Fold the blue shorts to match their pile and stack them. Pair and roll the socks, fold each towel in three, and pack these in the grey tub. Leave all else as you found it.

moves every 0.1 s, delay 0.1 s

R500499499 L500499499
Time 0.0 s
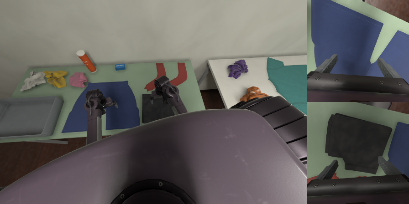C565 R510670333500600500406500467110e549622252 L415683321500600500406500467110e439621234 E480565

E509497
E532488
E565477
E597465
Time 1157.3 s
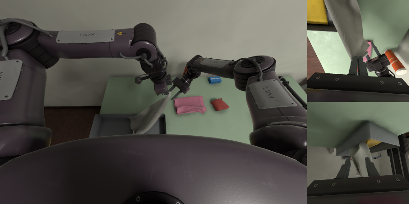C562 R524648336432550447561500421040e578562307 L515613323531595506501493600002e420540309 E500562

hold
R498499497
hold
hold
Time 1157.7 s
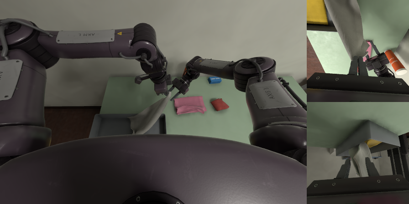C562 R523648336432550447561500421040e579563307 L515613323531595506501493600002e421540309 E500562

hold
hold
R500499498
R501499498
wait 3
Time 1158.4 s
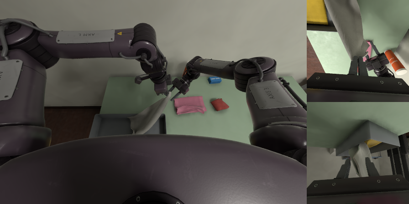C562 R523648336432550447561500421040e579563307 L515613323531595506501493600002e421540309 E500562

R499499498500500500460
hold
hold
hold
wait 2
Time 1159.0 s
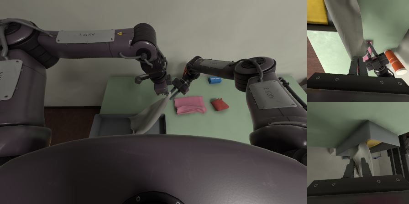C562 R523648336432550447561500421004e579563307 L515613323531595506501493600002e421540309 E500562

hold
hold
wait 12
R498498496501502498500 L492499498500500501500e496495498
R496494494503504496500 L485499497
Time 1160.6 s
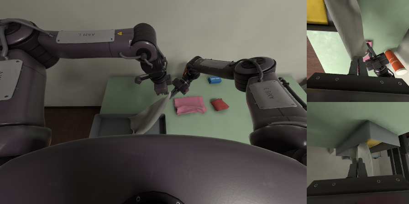C562 R523648336432550447561500421003e581563306 L515613323531595506501493600002e420538309 E500562

R494491492504506494500 L479499495500499502500
R493488492504508492500 L474499493500499503500
R492488492505508491500 L472499494
R491488493505508492500 L471499495499500502500
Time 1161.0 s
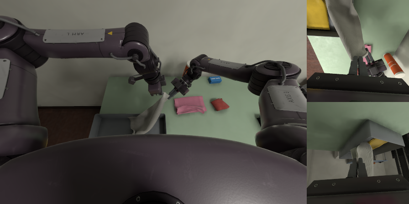C562 R521644333433560457553499415003e595562298 L505612322528596507500493600002e411538306 E500562

R489489493505508492500 L471499496499500503500
R489489493504508492500 L471499496
R488488493504508492500 L471500495500500502500e480491487
R488488492504507492500 L472500495500500503500e482485487
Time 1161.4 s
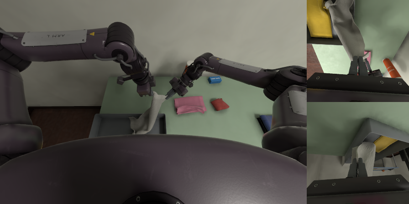C562 R517639331436571470542499409003e603561293 L492612320525597506500494600002e402536301 E500562

R487489492504507492500 L472499496499499503500e484492488
R487490492504507493500 L472499496499499502500e483499487
R486489493504506493500 L472500497500500502500e482499486
R486490493503506493500e495500505 L471500497500500502500e483499485
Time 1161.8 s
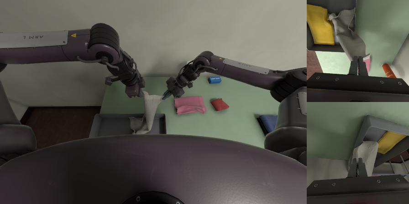C562 R511635328443580481532500405003e604560292 L480613319522597506500494600002e394534295 E500562

R485490493503506493500 L472499497499500502500e483496484
R484490492502505493500 L472500496499500503500e486494485
R483490493503505493500 L473500496e486495484
R483490492503506493500 L473500497500500502500
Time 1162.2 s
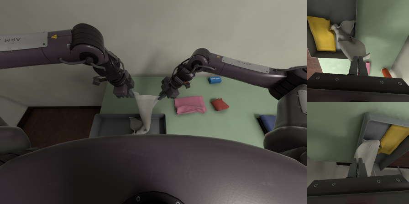C562 R504631325451586488524501403003e601559295 L468613318518598505500495600002e387532287 E500562

R481490492502506493500 L472501497500499502500
R480491493502505493500 L472501497500499502500
R479491493502505494500 L472502497499500502500e488499483
R478490493502506494500 L473502497499500502500e490495483
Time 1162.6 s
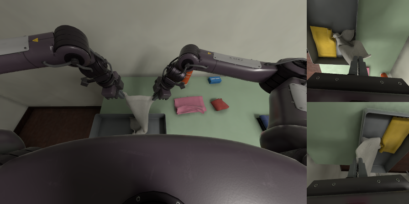C562 R496627323459591495516502401003e592557302 L456614318516599505500495600002e380533279 E500562

R477490493501506493500 L474501498500500502500e491499484
R477491492501506493500 L474501498500500502500e491504485
R476491492501505494500e464481515 L473502498500500502500e490506484
R475491493501505494500e462476513 L472503497500500502500e492506484
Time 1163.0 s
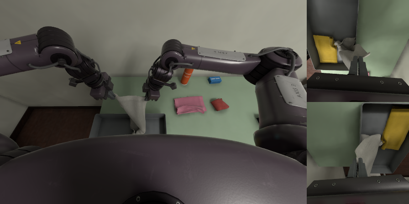C562 R486623319469595500508503400003e578551309 L444615317513599504500496600002e376534270 E500562

R474491493501505494500e459473510 L473502497500500502500
R475491492501505495500e459471506 L475502498499499502500
R481493494501504496500e466473502 L481502498
R488495496500503497500 L487501499500500502500
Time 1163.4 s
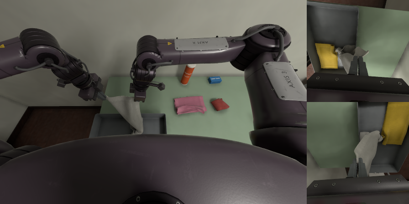C562 R474620317477597503501504400003e562539312 L433616317511599504500496600002e373537263 E500562

R495497498 L495500499
hold
L502499499500500500500
hold
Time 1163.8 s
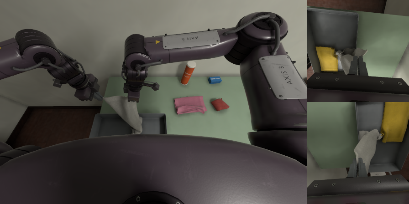C562 R472619317479598503499503400003e559538312 L430616317510599504500496600002e372537263 E500562

hold
hold
L502499499
L503498499
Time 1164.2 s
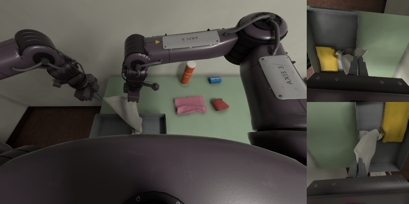C562 R472619317479598504500503400003e559538312 L430616317510599504500496600002e372537263 E500562

hold
hold
hold
hold
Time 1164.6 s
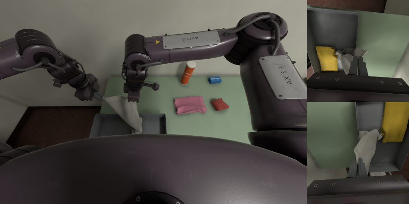C562 R472619317479598503500503400003e559538312 L430616317510599504500496600002e372537263 E500562

hold
R502499500 L503499500
R503499501 L504499501 B499502501
R505499501500501500500 L505499501 B498503501
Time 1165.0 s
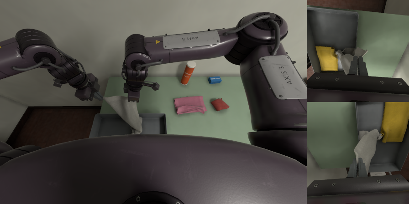C562 R472619317479598503500503400003e559538312 L431616317510599504500496600002e372537263 E500562

R505500501 L505499501 B497504501
R506499501 L506499502 B497504502
R508499502 L508499503 B496505502
R509499504 L509499504500501500500 B496506502
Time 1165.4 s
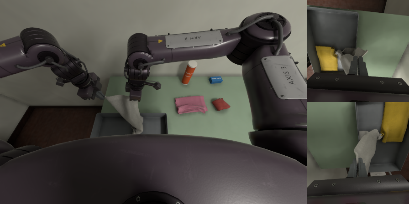C562 R475619318479598504499503400003e562538312 L433616319510599504500496600002e374536266 E500562

R510500505500501500500 L510499505 B495507502
R511500505 L510499506 B495508503
R512499505501501500500 L511499506 B494508503
R512499505 L512499506500501500500 B494509503
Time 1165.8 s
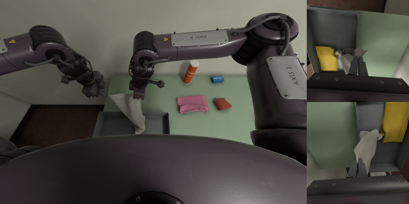C562 R479619321479598504498504400003e565538311 L437616322510599504501496600002e376534271 E500562

R513499506500501500500 L513499507 B493510504
R514499506 L515499507 B493510504
R515500507500501500500 L515499508500501500500 B492510504
R516500507500502500500 L516499509 B492511504
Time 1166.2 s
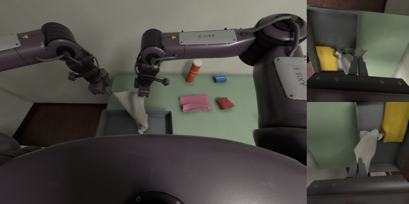C562 R484619324479598504497504400003e571538310 L443616325510599503503496600002e380532277 E500562

R517499508 L517499509 B492512505
R517499508 L516499509500501500500 B491513505
R517499508500501500500 L516499509 B491513505
R517499508e513497496 L517499509501501499500 B491513504
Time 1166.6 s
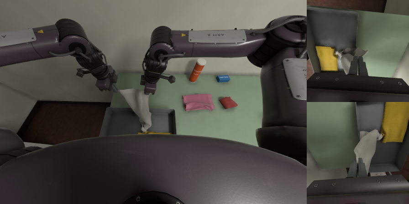C562 R491619328479598504495503400003e576538309 L450616330510599503504497600002e385531284 E500562

R518499508501501500500 L518499510 B491513505
R519499509501502500500 L519499510500501500500 B490514505
R519500508 L519499510 B490514505
R518499509500501500500 L519499510500501500500e521495517 B490514505
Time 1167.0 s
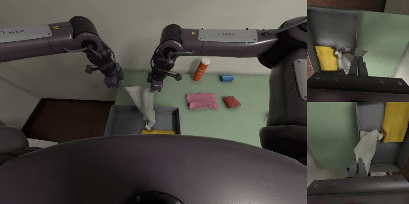C562 R499619332480598505494504400003e582538306 L457616335510599503506496600002e392530291 E500562

R518499509500501500500 L519499510500501500500 B490513505
R519499509500501500500 L519499510500501500500 B490513505
R519499508500502500500 L519499509500501500500 B491514505
R519499508 L518499509 B491514505
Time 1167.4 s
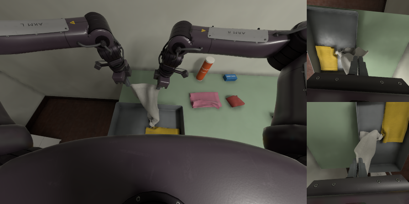C562 R507619337480598505492504400003e588538304 L465616340510599503508497600002e399529297 E500562

R518500508500501500500 L517500510500501500500 B490514505
R517500508500501500500 L517500509 B490513505
R517499507 L518499508501501500500 B491513505
R517499506500501500500e508496495 L518499508 B491512505
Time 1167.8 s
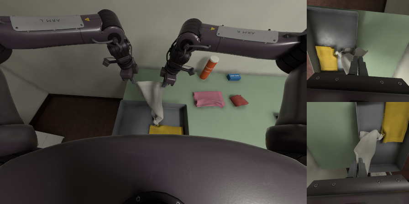C562 R515619341480598505491504400003e593538301 L473616344510599503509496600002e407529301 E500562

R517500507500502500500 L517499509500501500500 B491512504
R516499507 L515499508 B492512504
R516499506 L515499507500501500500 B493512504
R514499506500501500500 L514499507 B493511504
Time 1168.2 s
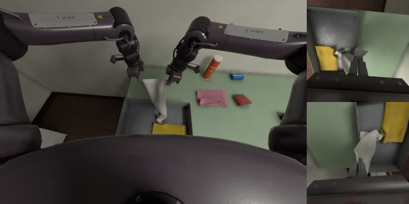C562 R522619344480598506490504401003e596537299 L480616348510599503511496599002e414529305 E500562

R513499506 L513499506 B492510504
R512499505 L513499505500501500500 B493509504
R512499503501501500500 L512499504 B494509504
R511499504 L511499505 B494508503
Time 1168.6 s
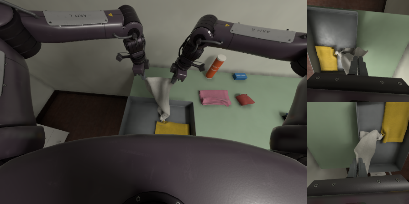C562 R527619347480598506488504401003e599537297 L486616351510599502512496599002e420529307 E500562

R509500504500501500500 L509500505e515498504 B494508502
R508499503 L508499504 B495507502
R508499502500501500500 L507499503501501500500 B496506502
R506499502 L506500502 B497505502
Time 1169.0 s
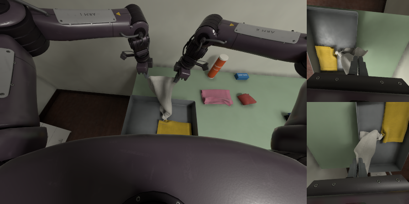C562 R531619349480598506487504401003e600537296 L490616354510599503512496599002e425528308 E500562

R505500502 L506499502 B497504502
R504500501 L504499501 B498503502
R503499500 L503499500 B498503501
R502499499
